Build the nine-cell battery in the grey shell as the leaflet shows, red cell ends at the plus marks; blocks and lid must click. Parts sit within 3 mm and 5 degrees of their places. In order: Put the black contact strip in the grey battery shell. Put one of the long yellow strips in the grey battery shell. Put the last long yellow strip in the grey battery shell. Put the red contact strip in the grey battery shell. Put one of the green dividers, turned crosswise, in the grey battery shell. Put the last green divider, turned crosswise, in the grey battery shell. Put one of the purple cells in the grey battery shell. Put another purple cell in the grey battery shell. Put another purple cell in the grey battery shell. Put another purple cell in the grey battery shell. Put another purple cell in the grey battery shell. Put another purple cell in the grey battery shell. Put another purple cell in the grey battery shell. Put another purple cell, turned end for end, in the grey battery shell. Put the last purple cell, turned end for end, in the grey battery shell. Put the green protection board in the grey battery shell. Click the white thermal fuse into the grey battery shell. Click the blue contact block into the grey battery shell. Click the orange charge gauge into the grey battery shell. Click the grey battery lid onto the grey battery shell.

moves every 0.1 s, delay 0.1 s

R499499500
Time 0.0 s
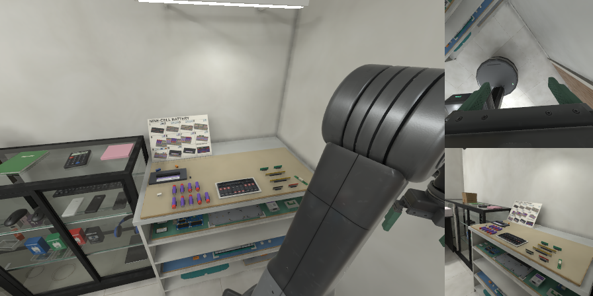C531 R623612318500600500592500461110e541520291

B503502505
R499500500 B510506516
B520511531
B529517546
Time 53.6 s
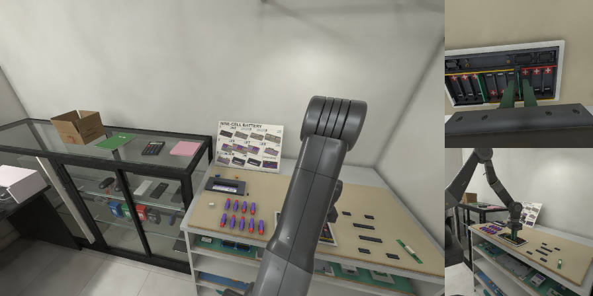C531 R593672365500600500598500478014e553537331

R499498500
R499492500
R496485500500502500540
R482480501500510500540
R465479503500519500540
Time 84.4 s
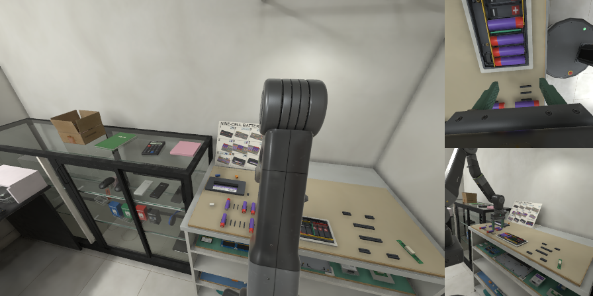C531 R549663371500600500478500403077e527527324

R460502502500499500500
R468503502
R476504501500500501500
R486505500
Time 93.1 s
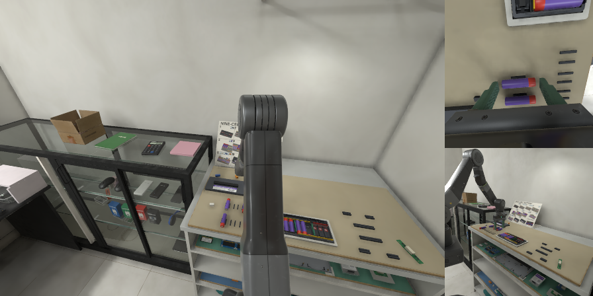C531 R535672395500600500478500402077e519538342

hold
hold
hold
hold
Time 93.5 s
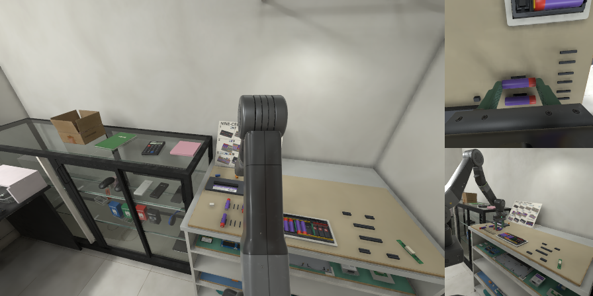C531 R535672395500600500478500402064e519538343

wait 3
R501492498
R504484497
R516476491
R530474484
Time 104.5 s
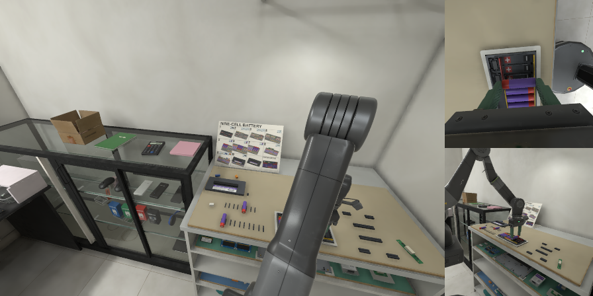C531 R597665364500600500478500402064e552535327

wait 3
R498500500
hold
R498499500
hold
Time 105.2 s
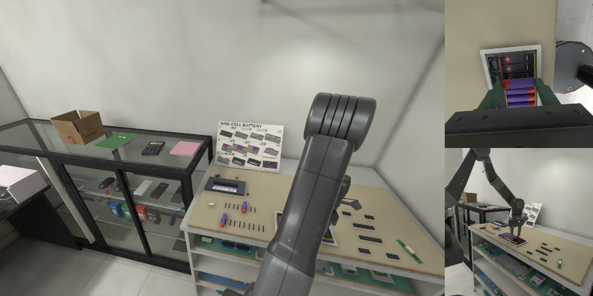C531 R597665364500600500478500402064e552535327

hold
R499503499
R499506499
R500508499
R500507499
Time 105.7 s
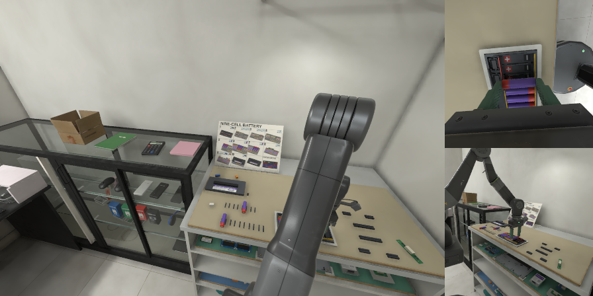C531 R597667364500600500478500402064e553536328

R499505500
R499503500500500500510
R499502499500500500505
hold
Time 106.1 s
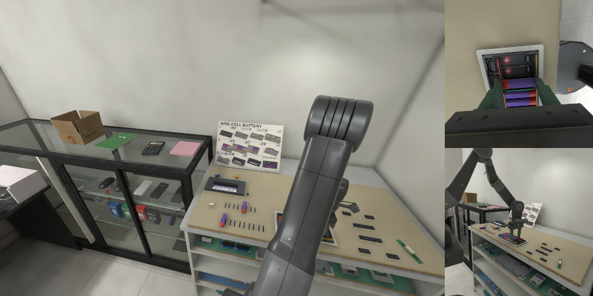C531 R597670364500600500478500402064e554537330

hold
hold
hold
hold
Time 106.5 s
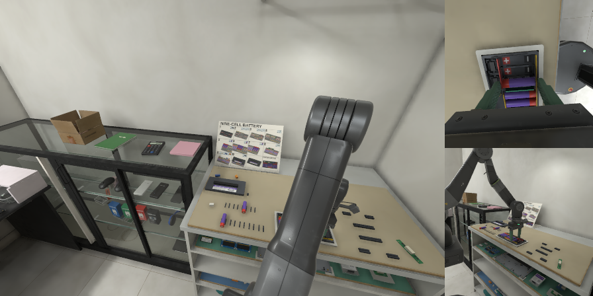C531 R597670364500600500478500402069e554537330

hold
R498492500
R493485503500500500508
R478483509
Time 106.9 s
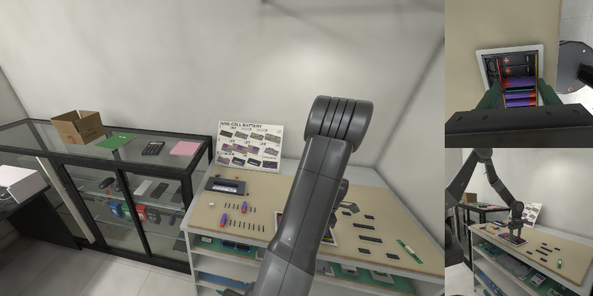C531 R596668364500600500478500402069e552535328

R462484516
R451490521
R445496524
R444499525
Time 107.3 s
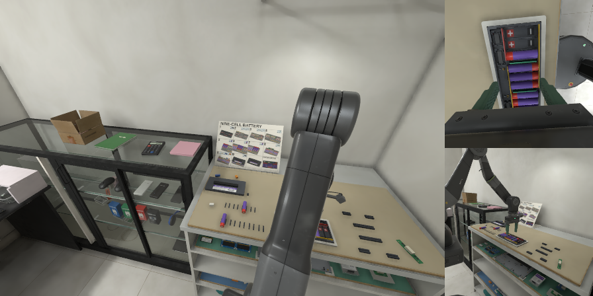C531 R579663372500600500478500402077e540532329

R444499525
R444499524
R444499524
R445500524
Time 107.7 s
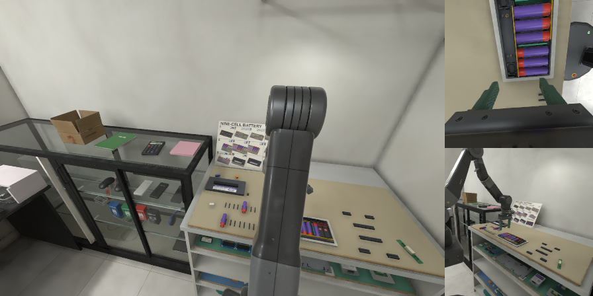C531 R558663382500600500478500402077e530532331

R448500523
R454500520
R461501517
R469503513
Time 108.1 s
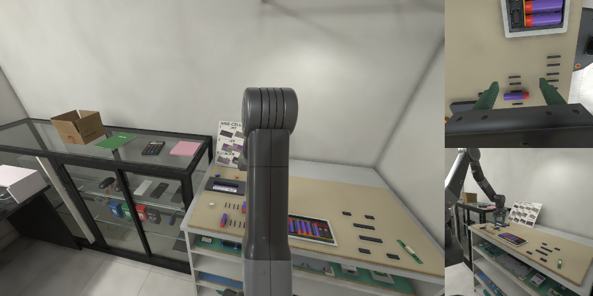C531 R534663393500600500478500402077e517534336

R477504510
R486505506
R494505502
hold
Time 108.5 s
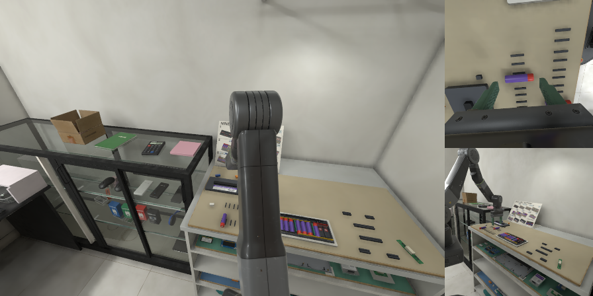C531 R525665397500600500478500402077e514536339

R500500499
hold
R500499499500499500500
hold
hold
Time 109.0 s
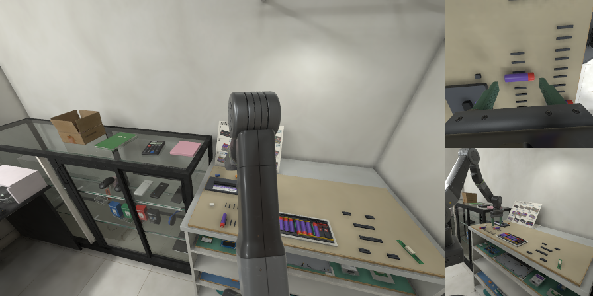C531 R525665397500600500479500402077e514536339

hold
hold
R501500498
hold
R501499498
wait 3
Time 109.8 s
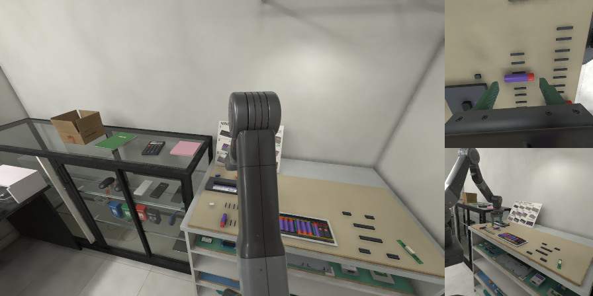C531 R525665397500600500479500402077e514536339

R500504498500501500500
R500510498
R500512498
R500511498
R500508498
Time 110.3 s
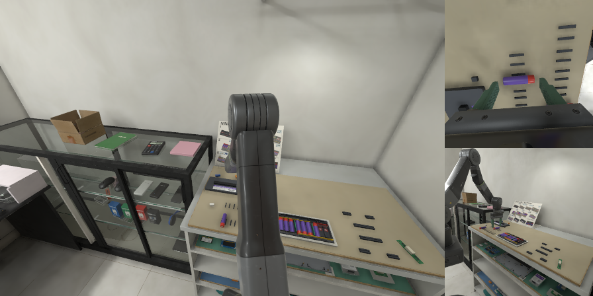C531 R525669397500600500478499402077e514537341

R500505499
hold
hold
R501499499501501500476
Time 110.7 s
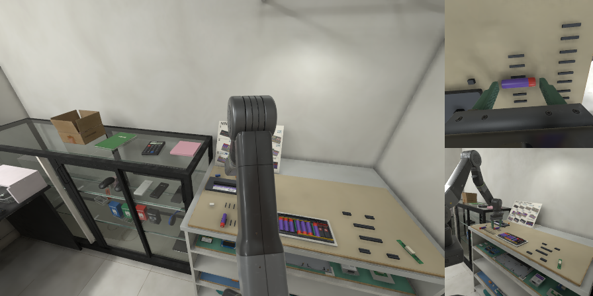C531 R525672397500600500478499402077e513539343

hold
R500499498500500500500
hold
R500500499
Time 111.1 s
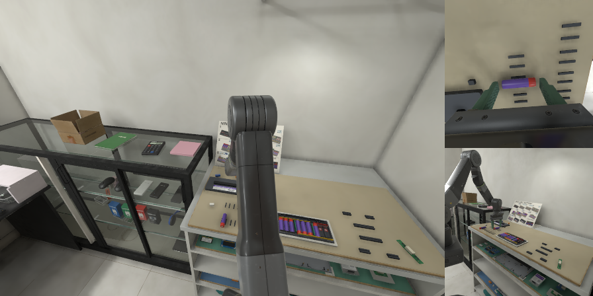C531 R525672397500600500477500403064e513539343

hold
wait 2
R501491499500497500500
R505482497500492500500
R517475492501480500500
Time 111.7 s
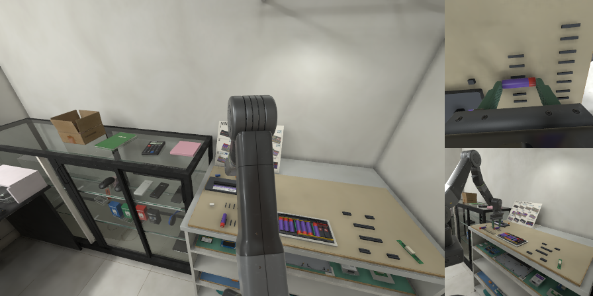C531 R525669397500600500481500402064e514537340

R530475486500466500500
R537482483500459500500
R539492482500458500500
R539497482500457499500
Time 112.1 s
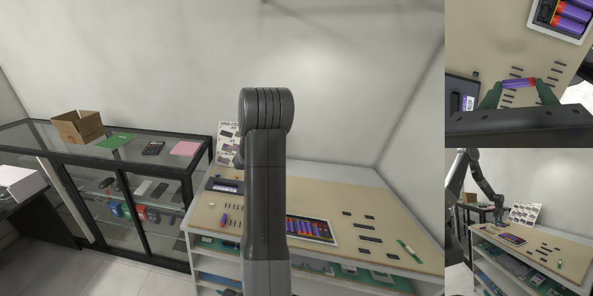C531 R538661391499600500531501405064e522532333

R537498484500456499500
R535499484500456499500
R534500484500457500500
R534499484500457500500
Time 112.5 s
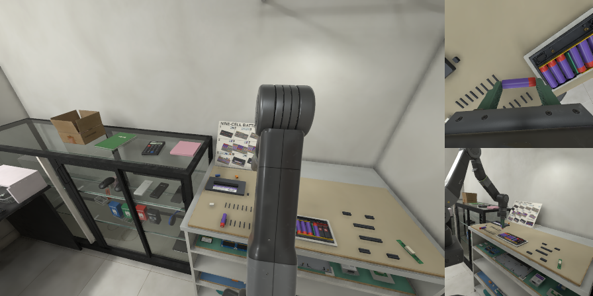C531 R552661385500600501578501438064e527531331

R533499484500456499500
R533499484500456499500
R533499485500457499500
R534500485500457499500
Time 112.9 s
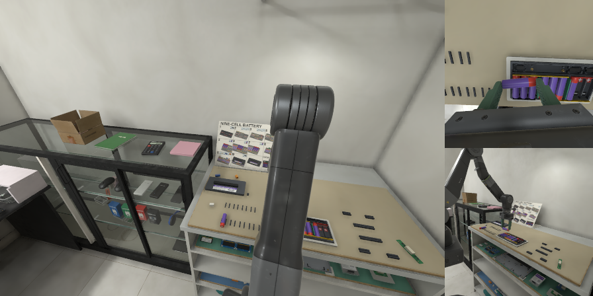C531 R569661377499600501600501507064e537531328

R535500484500456499500
R536499483500456500500
R537499483500457500500
R539500482500458499500
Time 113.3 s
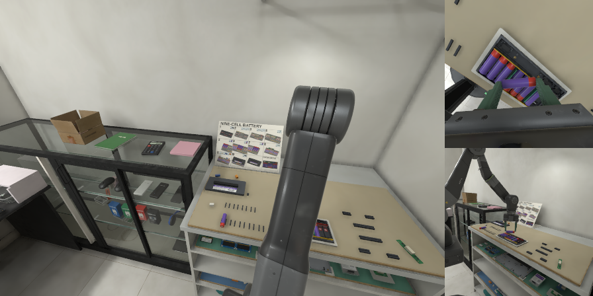C531 R584661371499600501575500566064e545532326

R539501482500461499500
R533504485500468499500
R524507488500476499500
R513508493500486500500
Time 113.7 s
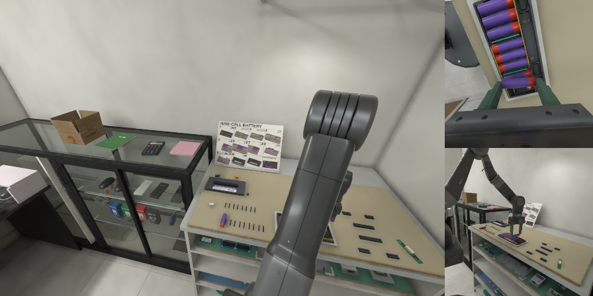C531 R600662364500600500531500595064e553534325

R504508497500495500500
hold
hold
hold
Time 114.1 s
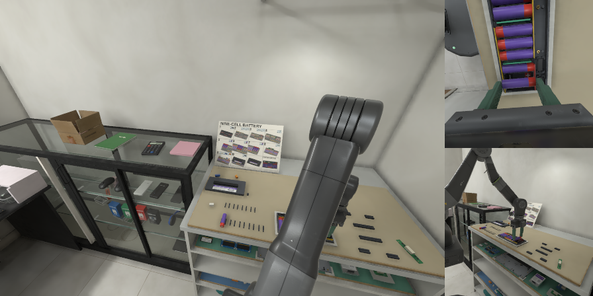C531 R602665363500600500523500597064e555535326

hold
hold
R498500500
hold
hold
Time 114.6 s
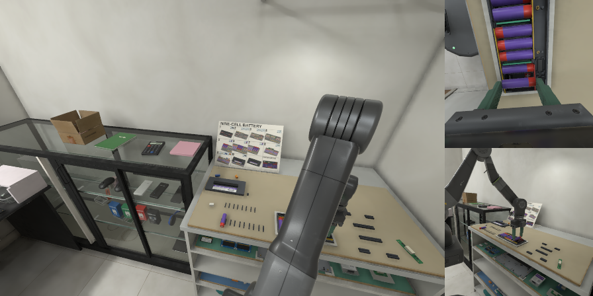C531 R602665363500600500523500597064e555536327

hold
R499502499500499500500
R499506499
R499508499
R499508499
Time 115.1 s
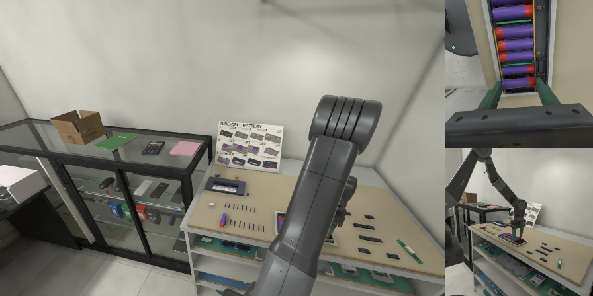C531 R602667363499600500522500598064e556537328

R500506500
R500503500501500500510
R499501499501500500505
hold
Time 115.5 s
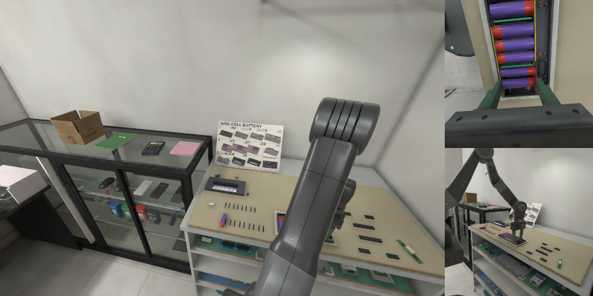C531 R602670363499600501522500598064e557538329

hold
hold
hold
hold
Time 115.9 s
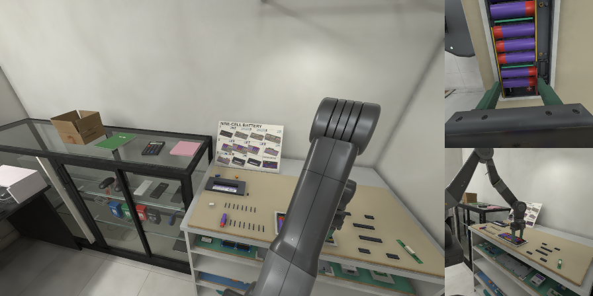C531 R602670363499600501522499598069e557538329

hold
R497491500
R490484501500500500508
R471482503
R452485506
R440491508
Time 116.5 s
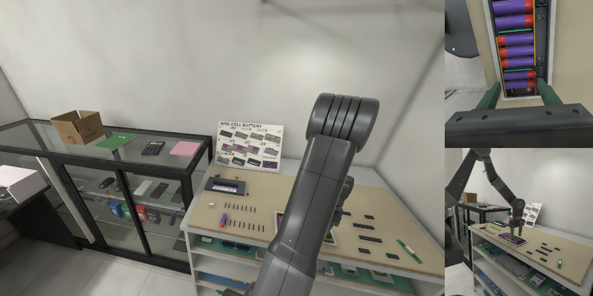C531 R593664364499600501522499598076e547532325

R435497509
R434499509
R434499509500500500500
R433500509
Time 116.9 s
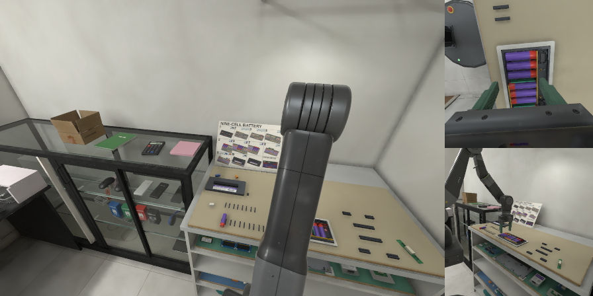C531 R566662368500600501522499598077e532528324

R433500509
R434500509
R434500509
R434500510
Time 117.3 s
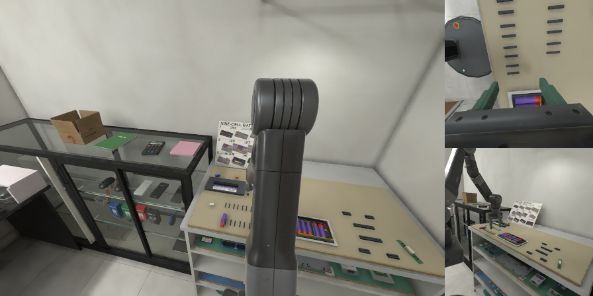C531 R537662373501600500522499598077e518527324

R436500509
R443500508
R450501507
R460503506
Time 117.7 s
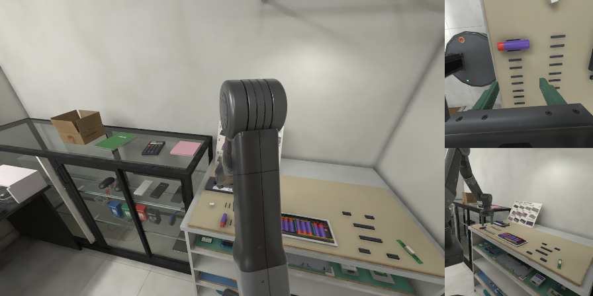C531 R511663377501600501522499598077e506528324

R470504504
R482505502
R491506501
hold
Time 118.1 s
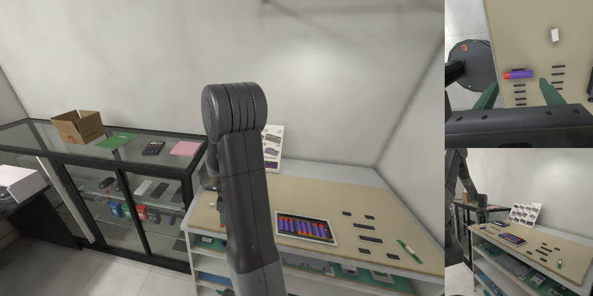C531 R500665379500600501522499598077e501530326

hold
hold
hold
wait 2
R502500499
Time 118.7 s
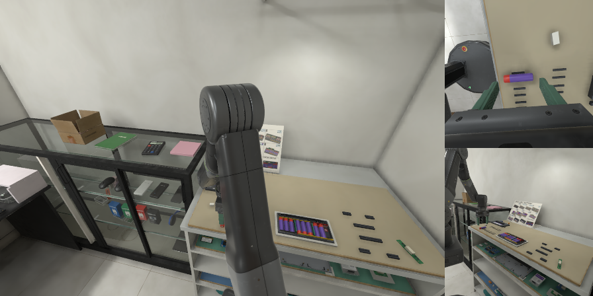C531 R499665379500600501522500598077e501530327

hold
hold
hold
R500504499
R500509498
